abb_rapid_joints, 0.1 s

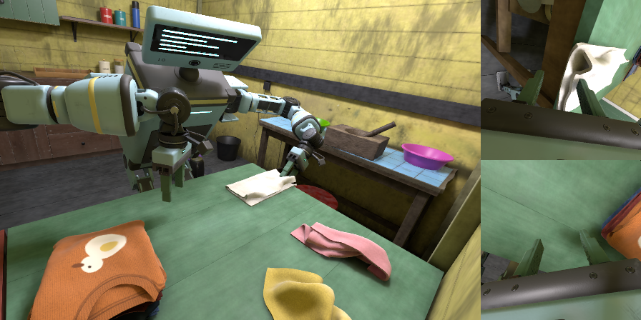R joints 139 49 -93 115 101 -93 27, 470 -213 881, 1 0 -100, 64 -77 0, 61. L joints 112 77 -90 111 125 -55 21, 460 273 775, 4 -71 -70, 4 -70 71, 55. Torso joints 274. Base. Camera 934 -440 1203, -66 63 -41, 65 75 12
T_ROB_R: MoveAbsJ [139.3,48.8,-92.8,115.5,101.4,-92.8,27.1], vmax, fine, tool0;
T_ROB_R: g_MoveTo 60.8;
T_ROB_L: MoveAbsJ [111.7,76.7,-89.9,111.2,124.6,-55.2,20.9], vmax, fine, tool0;
T_ROB_L: g_MoveTo 55.0;
Set_torso [273.6];
Set_base [0.0,0.0,0.0];

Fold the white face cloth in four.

T_ROB_L: MoveAbsJ [112.0,76.5,-89.7,111.6,124.4,-55.3,21.7], vmax, fine, tool0;
T_ROB_L: g_MoveTo 46.0;
Set_base [0.1,-0.1,0.0];
